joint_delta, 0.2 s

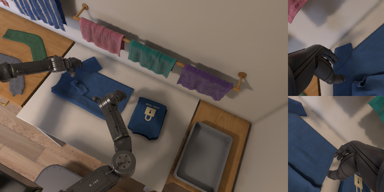R joints 86 36 -95 84 56 -60 60, 647 -155 904, 0 0 -100, 100 0 0, 40, tips 13 13 104, 18 65 105, 3 66 105, -10 65 102, -23 68 92. L joints 98 20 -120 62 80 -43 54, 706 136 906, 0 0 -100, -100 0 0, 40, tips 12 -13 105, 18 -65 105, 3 -66 105, -10 -66 102, -23 -68 92. Torso joints 685. Base. Camera 240 -426 1999, 41 12 -90, 44 -89 8

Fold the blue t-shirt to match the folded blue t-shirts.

R495499501498496502501501t500500500i500500500m500500500r500499500l500500500 L494499504498494500501501t500500500i500500500m500500500r500500500l500500500 T476 B500500500
